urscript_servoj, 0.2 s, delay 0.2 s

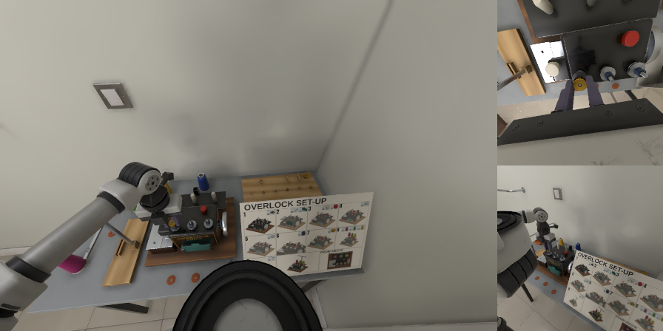R joints -108 95 91 132 87 86 147, 506 242 183, 0 0 -100, 16 -99 0, 24. Torso joints 661. Base. Camera 250 -1 713, 69 -1 -72, -1 -100 0
servoj([-1.8848, 1.6610, 1.5957, 2.2958, 1.5175, 1.4923, 2.5714])
rq_move(200)
set_torso([0.661])
set_base([0.000, 0.000, 0.0000])

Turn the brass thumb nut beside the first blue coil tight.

servoj([-1.8845, 1.6602, 1.5952, 2.2980, 1.5177, 1.4925, 2.6376])
rq_move(255)
set_base([0.000, 0.000, -0.0001])
